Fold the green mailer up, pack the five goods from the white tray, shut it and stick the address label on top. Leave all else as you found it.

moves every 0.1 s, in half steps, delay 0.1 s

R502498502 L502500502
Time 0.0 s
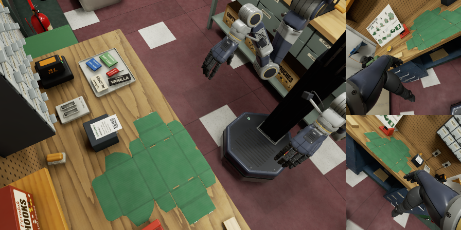C562 R553704416500600500424500435096t515488623i521606624m504606625r487607622l472604602e612716432 L609705328500600500576500565096t515512623i521394624m504394625r487393622l472396602e673716357

R502504502 L502504500
R502518500e502518500 L502518500e500518500
R502534500e500536500 L502534500e500536500
R502546500e504546504 L502546502e504544502
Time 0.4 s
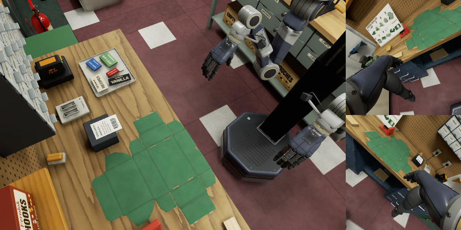C562 R553707416500600500424500435096t515488623i521606624m504606625r487607622l472604602e612718433 L609708329500600500576500565096t515512623i521394624m504394625r487393622l472396602e674717358

R502546500e507544505 L502546500e506544501
R502544502e504542502 L502544500e504542502
R502540502e502540500 L502540502e500540500
R504536502e498538498 L502534502e496538498
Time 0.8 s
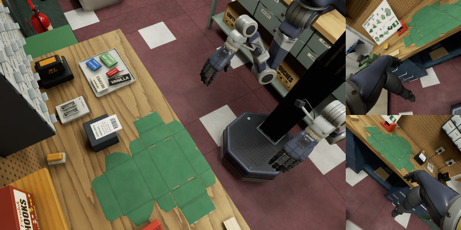C562 R553717416500600500424500435096t515488623i521606624m504606625r487607622l472604602e613727433 L608719328500600500576500565096t515512623i521394624m504394625r487393622l472396602e675727358

R502524500e485534489 L504524500e487534493
hold
R502498500
L502498502
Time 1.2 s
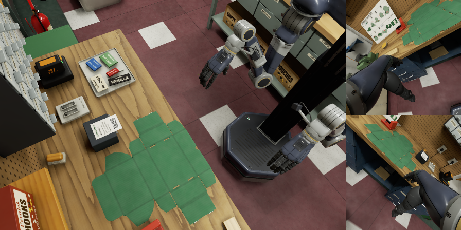C562 R553721415500600500424500435096t515488623i521606624m504606625r487607622l472604602e611734432 L609723328500600500576500565096t515512623i521394624m504394625r487393622l472396602e673733357

hold
hold
B501500499
B508499497
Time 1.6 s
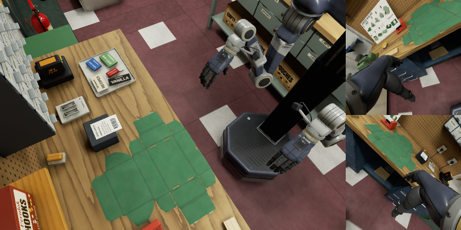C562 R553721416500600500424500435096t515488623i521606624m504606625r487607622l472604602e611734432 L609723329500600500576500565096t515512623i521394624m504394625r487393622l472396602e673733357

B518499493
B528498489
B536497485
B544496482
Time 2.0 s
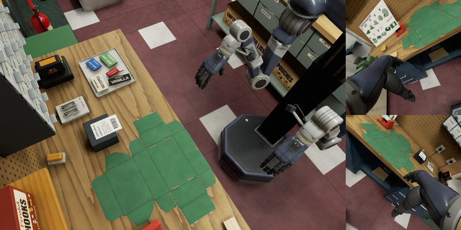C562 R547721414500600500422500437096t515488623i521606624m504606625r487607622l472604602e606734429 L600723325500600500578500563096t515512623i521394624m504394625r487393622l472396602e666733353

B550496479
R500500502 B554495478
B555495477
B555495477
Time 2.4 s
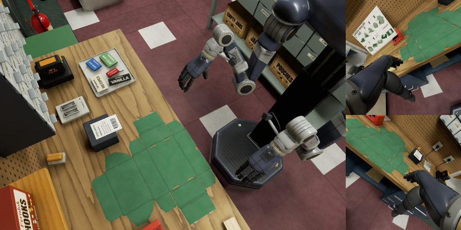C562 R527721409500600500418500442096t515488623i521606624m504606625r487607622l472604602e589734421 L575723317500600500582500558096t515512623i521394624m504394625r487393622l472396602e645733342

B552496478
B548496481
B542496483
B535497486
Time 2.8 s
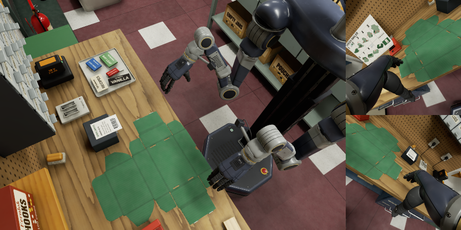C562 R508722406500600500415500447096t515488623i521606624m504606625r487607622l472604602e570734414 L550723311500600500585500553096t515512623i521394624m504394625r487393622l472396602e621733331

B526498489
B516499493
hold
hold
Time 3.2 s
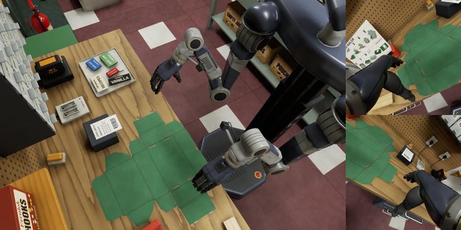C562 R500722405501600500413500450096t515488623i521606624m504606625r487607622l472604602e560734411 L538723309501600500587499550096t515512623i521394624m504394625r487393622l472396602e608733326

hold
hold
hold
hold
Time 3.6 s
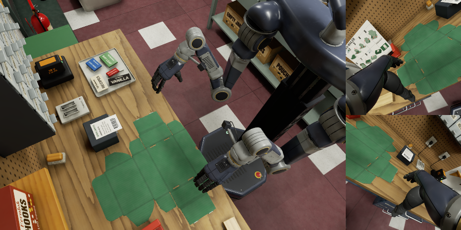C562 R501721405500600500413500450096t515488623i521606624m504606625r487607622l472604602e561734411 L539723310500600500587500550096t515512623i521394624m504394625r487393622l472396602e608733326

hold
hold
R504498502
Lt507496501i500497499m500499500
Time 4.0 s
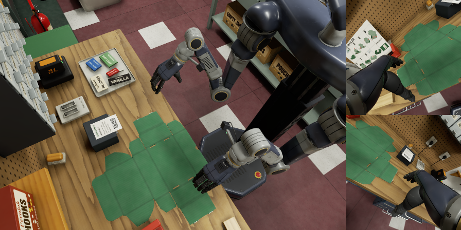C562 R500721405500600500413500450096t515488623i521606624m504606625r487607622l472604602e560734411 L539723309500600500587500550096t515512623i521394624m504394625r487393622l472396602e608733326

Lt537474501i501491496m500491499r500496499
Lt558443487i503475486m500478495r499487495l497496497
Lt551418467i505470479m500461483r497472485l494491493
Lt511411453i505470475m500464479r496469480l490484486
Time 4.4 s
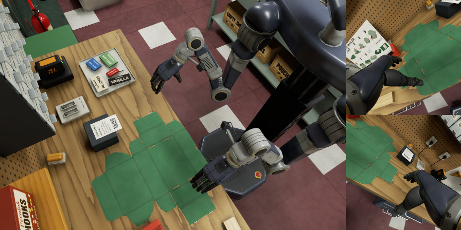C562 R500722405500600500413500450096t515488623i521606624m504606625r487607622l472604602e560734411 L539723309500600500586500550083t564476619i523379617m504378623r487384619l471395602e608733326

Lt486438464i503484485r496479484l491484485
Li501495495m500491491l494492492
Lt488491496i501498498m501500499r499498498
Lt493502505i501508507m500530520r500511509l499501500
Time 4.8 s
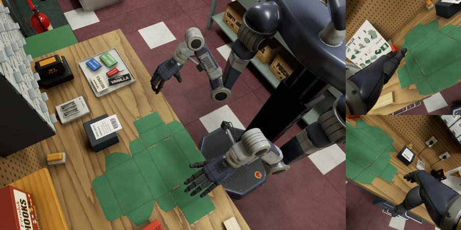C562 R500722405500600500413500450096t515488623i521606624m504606625r487607622l472604602e560734411 L539723309500600500586500550033t564401577i526359600m504348604r483358601l462381590e608733326

Lt491510513i502519514m501585516r503558521l502525513
Lt484517516i502527518m501606475r507598494l511566504
Lt479518512i501521513m501578444r507588452l517577471
Lt481512506r505546439l512551450
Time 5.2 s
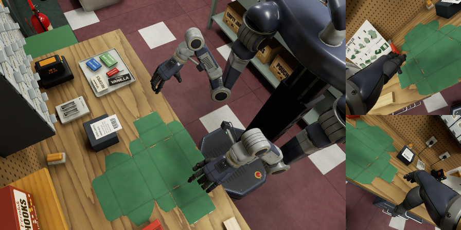C562 R500722405500600500413500450096t515488623i521606624m504606625r487607622l472604602e560734411 L539723309500600500587500550000t547412592i529382617m505449604r486439612l470431605e608733326

Lt489505501i500506503
Lt497503500i500503501m500500493
Lt500502501i498502501m500499495r500499497l501499495
Li495488494
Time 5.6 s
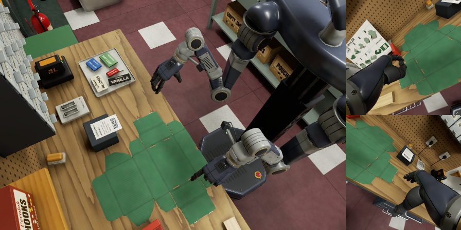C562 R500722405500600500413500450096t515488623i521606624m504606625r487607622l472604602e560734411 L539723309500600500587500550000t533420594i529390621m505461567r490463560l478463556e608733326

Li496488494
Lt500501500i498488494
Li501489493
Li501490493
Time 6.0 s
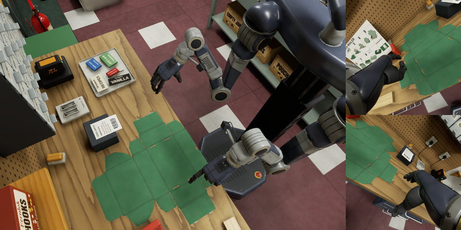C562 R500722405500600500413500450096t515488623i521606624m504606625r487607622l472604602e560734411 L539723309500600500587500550000t533422595i525377615m505460564r490462559l478462554e608733326

Li501492494
Li501492494
Li501493493
hold
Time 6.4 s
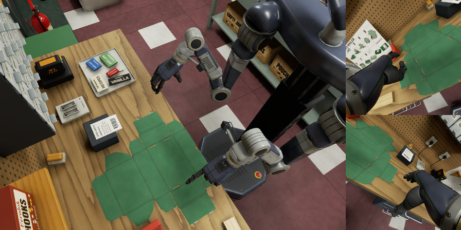C562 R500722405500600500413500450096t515488623i521606624m504606625r487607622l472604602e560734411 L539723309500600500587500550000t533422595i526365607m505460564r490462559l478462554e608733326

Li500496495
Li501493493
hold
hold
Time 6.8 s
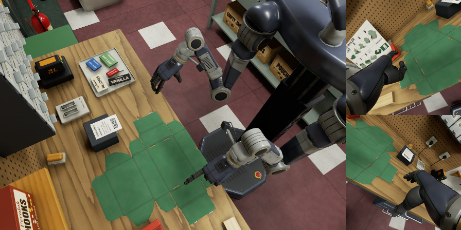C562 R500722405500600500413500450096t515488623i521606624m504606625r487607622l472604602e560734411 L539723309500600500587500550000t533422595i527358599m505460564r490462559l478462554e608733326

Li500500499
Li500499499
L504498500i499500500
hold
Li500501500
hold
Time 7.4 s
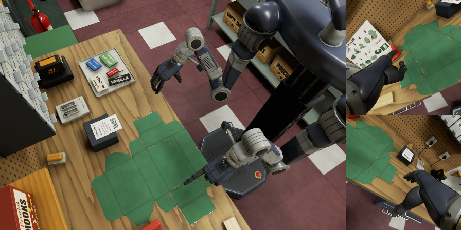C562 R500722405500600500413500450096t515488623i521606624m504606625r487607622l472604602e560734411 L539723309500600500587500550000t533422595i526356597m505460564r490462559l478462554e608733326

Li501500500
Rt501500500i500501500
Rt520512503i501507497m500504500r500501500
Rt550542495i502517492m500514497r499509497l499502499
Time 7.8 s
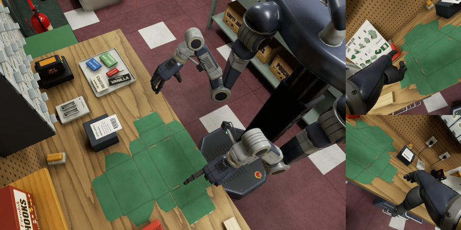C562 R500722405500600500413500450096t516488623i521606624m504606625r487607622l472604602e560734411 L539723309500600500587500550000t533422595i527356597m505460564r490462559l478462554e608733326

Rt559571477i504532479m500534488r498516493l495508495
Rt534589458i505530478m500534485r496530483l491514489
Rt495579455m501528482r496523485l490515486
Rt478548471r497520484l493510490
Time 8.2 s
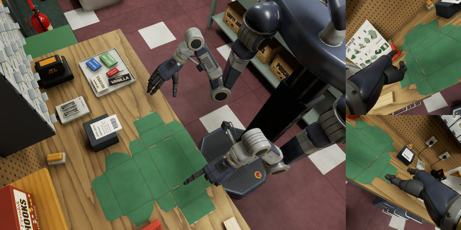C562 R500722405500600500413500450054t581570594i525636606m504642613r485631610l465614595e560734411 L539723309500600500587500550000t533422595i527357597m505460564r490462559l478462554e608733326

Rt480520489i501504495m500509491r499510490
Rt490506498i500504496l499503496
R502498498l499502497 L500500500
R497498486502498496500i500501499l499502497e490498503 L495502492502502498500
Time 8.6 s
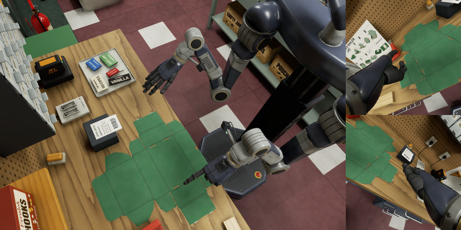C562 R500722405500600500413500450029t557603575i527640601m504653602r483645598l461621588e560734411 L539723309500600500587500550000t533422595i527357597m505460564r490462559l478462554e608733326

R492496475501498494500i500501498l499502497e479498518 L491504487502504496500
R489498471503498494500t499501499i500501498e474500542 L488506483502506496500
R491498471503498494500i500501498e469498555 L486506483502506498500
R493498470503498492500i500501499e467492555 L486506483502506498500
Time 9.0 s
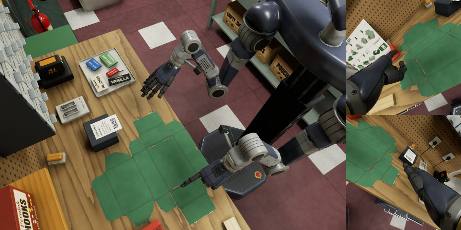C562 R498721400505600502414505449028t556604574i526640602m504654602r483645597l460620588e557734415 L537724306503600501588497547000t533422595i527357597m505460564r490462559l478462554e606732325

R491498463503496490500i501504495e455484556 L484508481502506496500
R486500451503496488500e442476551 L482510477501508494500
R483500445505496486500e439470536 L480512474503508494500
R481498439507496483500i500503496e435462514 L475514470503508494500
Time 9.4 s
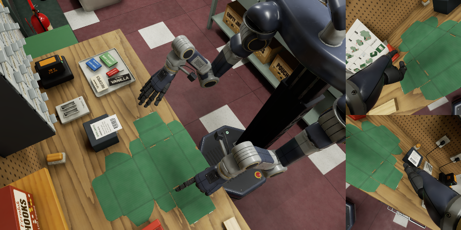C562 R496721391514599506416514447028t555604574i527641601m504654602r483645597l460620588e547730427 L533726302507600503590492542000t533422595i527357597m505460564r490462559l478462554e603731323

R475498422508494479500e425452491 L469522463503510492500
R470500406508492475500e423444465 L464528459503512492500
R465502403508492475500 L464534461503510494500
R466510409508494479500 L469540469502508496500
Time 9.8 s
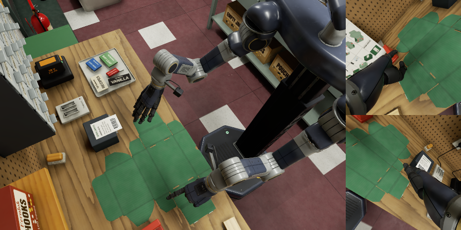C562 R490721374530594514423532445028t555604574i526641601m504654602r483645597l460620588e531720425 L525732294514599505593485535000t533422595i527357597m505460564r490462559l478462554e598728319

R467528425507496483500 L474542478
R469542443503496490500 L478540484500502500500
R473552462500496496500 L481538486
R476556476 L481538488500500500500
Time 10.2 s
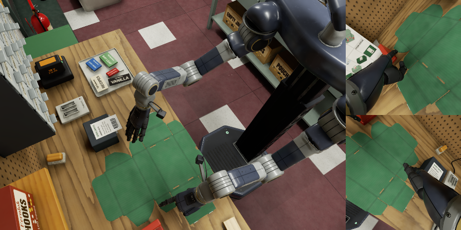C562 R483728358541589520430544444028t555604574i526641601m504654602r483645597l460620588e523711415 L519741289516598506593483532000t533422595i527357597m505460564r490462559l478462554e597727317

R478556484 L483538489
R483546489 L487532491
R492526495 L494518497
hold
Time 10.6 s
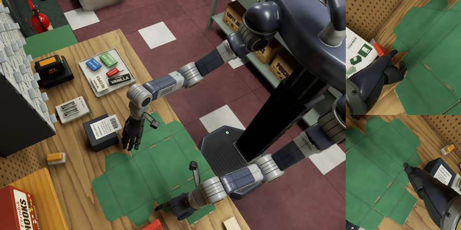C562 R478739355541589519430544444028t555604574i526641601m504654602r483645597l460620588e524712413 L516749286517598506593482532000t533422595i527357597m505460564r490462559l478462554e596727317

L502498502
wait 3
R502498502
hold
hold
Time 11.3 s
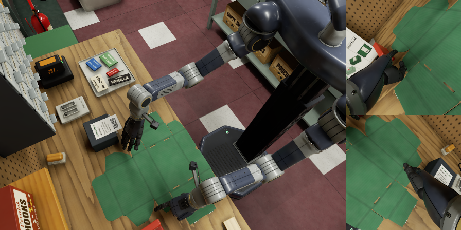C562 R478739355540590519430543444028t555604574i526641601m504654602r483645597l460620588e524712413 L516749286516598506593483532000t533422595i527357597m505460564r490462559l478462554e597727317

R504508502 L502510502
R504518502 L502520502
R502524500 L504524502
R502524500 L502524502
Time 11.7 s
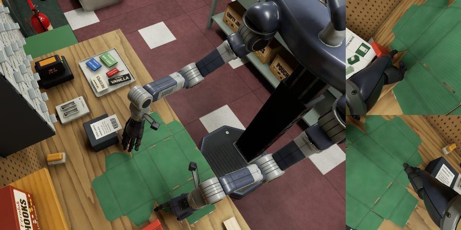C562 R478741355540590519430543444028t555604574i526641601m504654602r483645597l460620588e525713413 L516751286516598506593483532000t533422595i527357597m505460564r490462559l478462554e597727317

R504524502 L502524502
R504522502 L502522502
R512512499500502500500 L505514508
R520502496 L505504514
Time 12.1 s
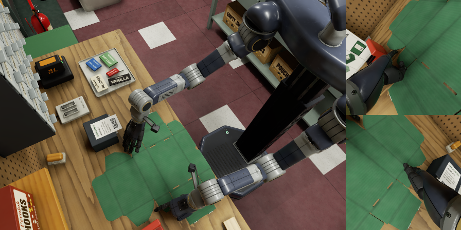C562 R478747355540590519430544444028t555604574i526641601m504654602r483645597l460620588e526715414 L516757287517598506593482532000t533422595i527357597m505460564r490462559l478462554e599728318

R516498499500500500500 L505498516i499500500
R510498501 L510498517500502500500
R517498509 L520498518
R530500517 L530498521
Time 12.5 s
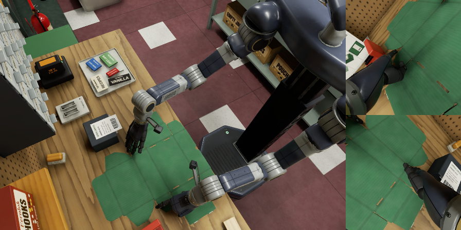C562 R481747355540590519429544444028t555604574i526641601m504654602r483645597l460620588e528717414 L517757290516598505593483531000t533422595i526356597m505460564r490462559l478462554e601729319

R540500525 L542498524i501500500
R549498528m500499501 L548500526i501500499
R551498528 L551500528i502500499
R551500528e528522524 L551500530
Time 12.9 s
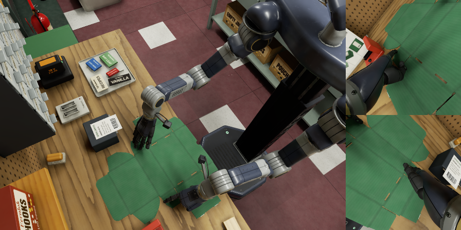C562 R490747360540590519429543444028t555604574i526641601m504654602r483645597l460620588e533722418 L526757296516599505594483531000t533422595i527356596m505460564r490462559l478462554e608733323

R551500528 L551500528i501501501
R549500528 L548500526i499501501
R544500524 L542500524i498501502
R536498519 L536500521i497503504
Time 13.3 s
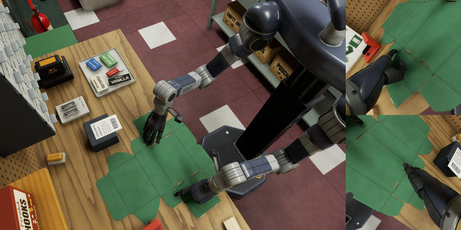C562 R500747366540590519429543444028t555604574i526641601m504653602r483645597l460620588e541727423 L536757302516599505594483531000t533422595i527356596m505460564r490462559l478462554e617736327

R521498512 L521500512i498503504
Li499503504
Li500503504
Li502502503
